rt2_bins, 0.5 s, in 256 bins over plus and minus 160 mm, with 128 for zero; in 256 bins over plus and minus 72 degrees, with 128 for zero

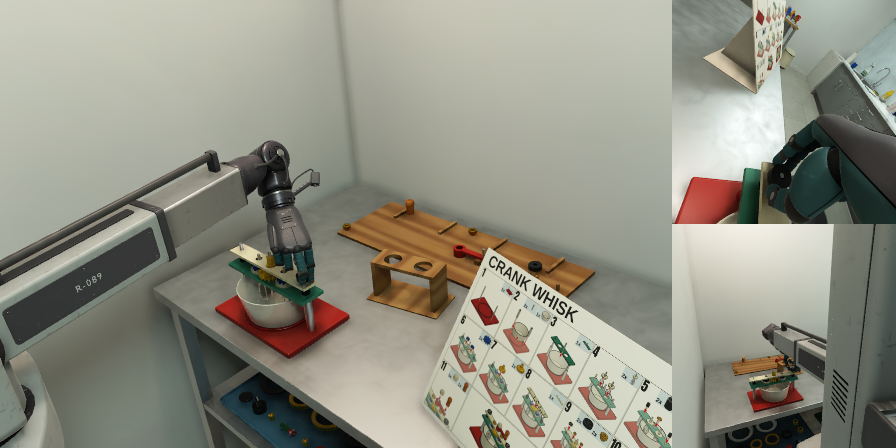R 641 106 1011, 1 0 -100, -26 -97 0, 21, tips 14 29 122, 24 64 123, 6 66 123, -8 28 66, -16 31 57. Base. Camera 176 -913 1701, 42 78 -47, 84 -52 -11

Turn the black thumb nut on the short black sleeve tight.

0 128 128 127 128 128 207 186 126 119 130 129 133 129 128 136 130 128 128 129 128 128 127 128 128 128
